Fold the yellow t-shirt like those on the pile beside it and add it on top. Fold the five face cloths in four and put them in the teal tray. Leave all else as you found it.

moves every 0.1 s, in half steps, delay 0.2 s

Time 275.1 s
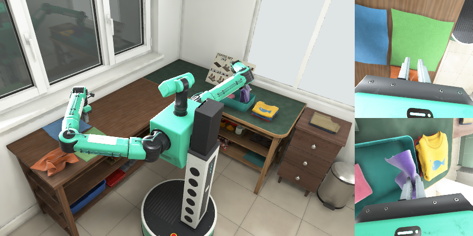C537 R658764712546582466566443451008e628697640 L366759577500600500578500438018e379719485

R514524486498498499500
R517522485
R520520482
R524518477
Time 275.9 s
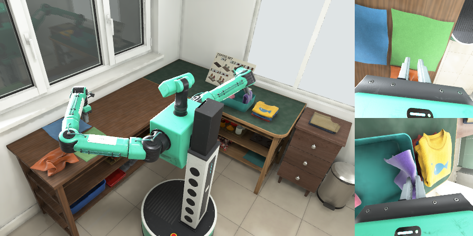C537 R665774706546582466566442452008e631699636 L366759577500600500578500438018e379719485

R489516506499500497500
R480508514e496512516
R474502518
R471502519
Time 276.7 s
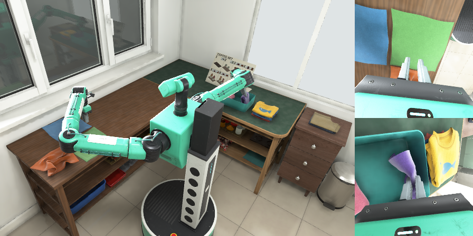C537 R659780711547581466566442452008e629703643 L366759577500600500578500438018e379719485

R480514514
R482514512
R486512508
R491506505500500500500
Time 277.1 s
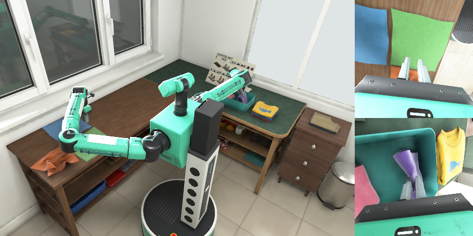C537 R654783715547581466566442452008e627705647 L366759577500600500578500438018e379719485

R496502500
hold
hold
hold
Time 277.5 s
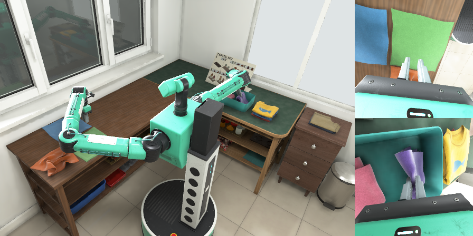C537 R652785717547582466566442452008e626705648 L366759577500600500578500438018e379719485

hold
hold
hold
R500496496
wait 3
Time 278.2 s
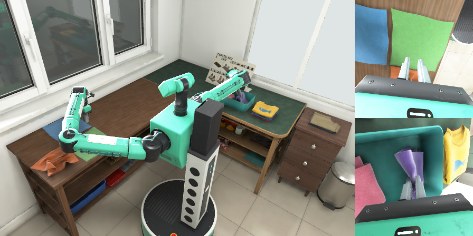C537 R652785716547582466566442452008e626705648 L366759577500600500578500438018e379719485

R500502500
R497506503
R491510505
R488514508
R488518508500502500500e496518511
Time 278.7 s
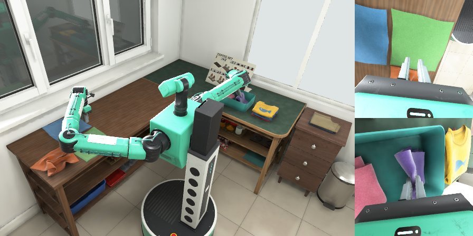C537 R651786717547582466566442452008e626706649 L366759577500600500578500438018e379719485

R491520507
R493520508
R491522505
R492522503
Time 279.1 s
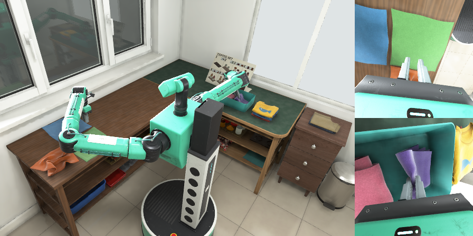C537 R648791719546582465566442451008e625710652 L366759577500600500578500438018e379719485

R495518502
R496514500
R498508499
R499502497
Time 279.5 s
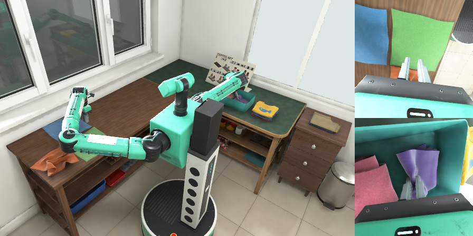C537 R647796720546582465566442451008e624711654 L366759577500600500578500438018e379719485

R501500498
R501498498
hold
R501496498500500500509
hold
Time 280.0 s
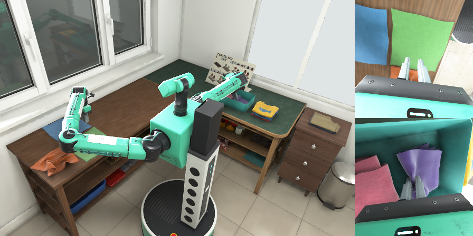C537 R647796721546582465566442451008e623712655 L366759577500600500578500438018e379719485

R499498497502500501510
R498498499502498501505
hold
R498498499500500500507
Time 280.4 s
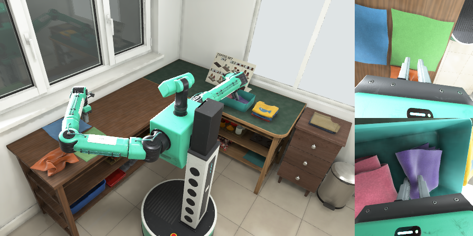C537 R646796721546582466566443451015e624711654 L366759577500600500578500438018e379719485

R494496500502500501509
R478486513507500509500
R463474524512500518500
R469466520515500521500e517504479
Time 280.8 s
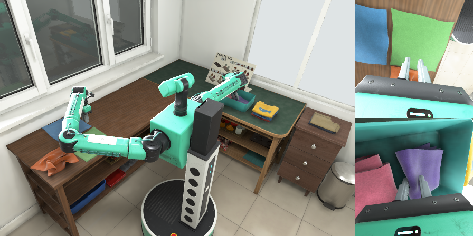C537 R644795722544584468568446450024e624711654 L366759577500600500578500438018e379719485

R483462506515500521500
R490458498517500522500
R492452499517500522500
R491450496515500521500
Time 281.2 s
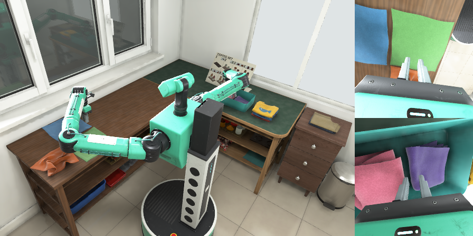C537 R639789725532592477574461446024e628710647 L366759577500600500578500438018e379719485

R491450496514500518503
R490450494512500518500
R487448489511500515503
R484446485511500515500e516496463
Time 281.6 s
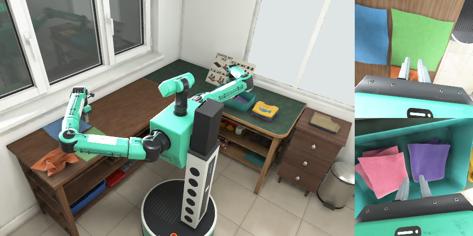C537 R637778725518598488579479442027e633708638 L366759577500600500578500438018e379719485

R481444482509500514500e516500465
R481448482509500514500
R483452483510500513500
R487462484507500509500
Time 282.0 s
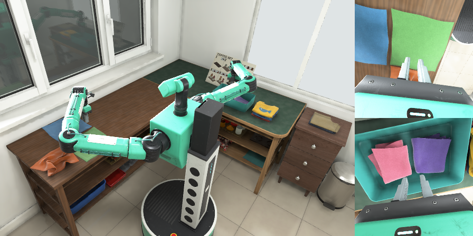C537 R633765722505600497581494441029e636707630 L366759577500600500578500438018e379719485

R492474488503500508500
R496486494
hold
hold
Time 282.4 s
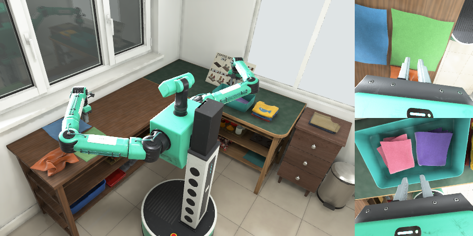C537 R631760720500600500581500441029e637707626 L366759577500600500578500438018e379719485

hold
R483496500 L503500497500500500503
R463494502502500501503 L508500497
R437494507 L512504496502500501500
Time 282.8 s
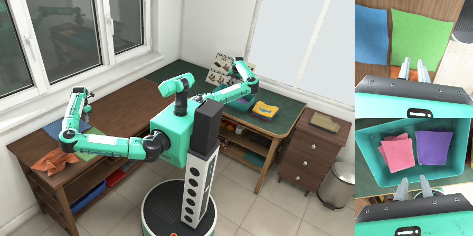C537 R629760720500600500581500441029e637707626 L366759577500600500578500438022e379719485

R419492509500502500500 L514504497
R406492508500502500500e488500530 L517506496
R403492507 L517506496501500503504
R403494505501502503500 L519506497
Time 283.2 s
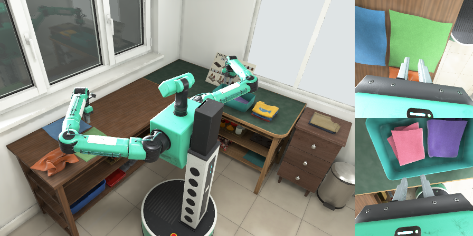C537 R610758723500600501580501440032e635705631 L370760577500600501578501438026e379720484

R405494501 L519504497
R404494499 L519506495
R403494494501502503500 L519506495502500501504
R407496491e484508535 L519506497
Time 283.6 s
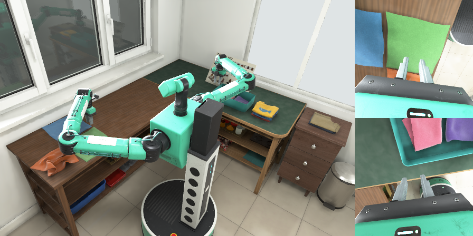C537 R592758723499600501579501439032e632705638 L373762577498600501578502438025e379721483

R410496488e484512537 L519506497
R412498485 L519506497
R413498481501502503500 L519506495502502501503
R416496478 L519506495
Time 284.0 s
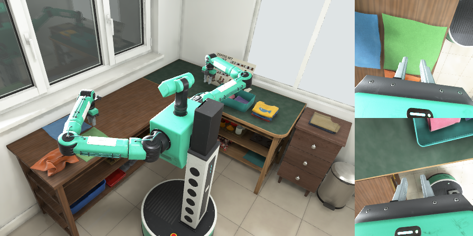C537 R571757721499600502579502438032e628706645 L377763576498600502578503438029e379721482

R420496473 L521506495
R422498469 L520506497
R421500465 L520508497
R421502460e476520538 L520508497
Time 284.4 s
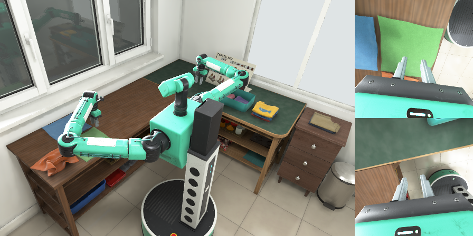C537 R553757716498600502578503438032e624707652 L381765576498600502578503437032e379722481

R421502460e473522541 L521506495
R420502458e467524545 L521506495
R419504455e464530548 L521506495
R418508453e458536552 L521508495
